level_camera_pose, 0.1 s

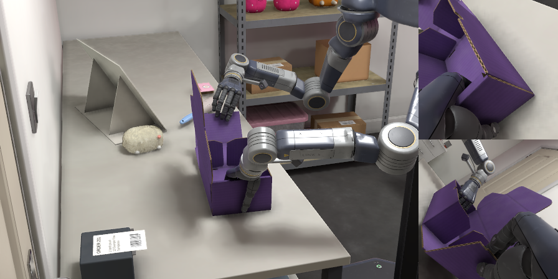R 32 672 1644, -35 75 -57, 12 -56 -82, 0, tips 14 35 125, 21 48 125, 4 50 124, -14 51 123, -28 49 109. L 67 772 1281, -16 98 -10, 15 -7 -99, 6, tips 14 -37 124, 21 -58 124, 4 -58 125, -13 -57 121, -28 -66 109. Base. Camera 792, -1 41 91, 100 3 0
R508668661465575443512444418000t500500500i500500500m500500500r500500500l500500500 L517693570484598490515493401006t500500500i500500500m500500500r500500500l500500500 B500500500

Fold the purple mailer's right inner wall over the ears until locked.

R509663655463583458513460409000t503517494i500497498m500498499r502494497 L517694570484598490515493401000t501495499i500501500m500502499r500501500
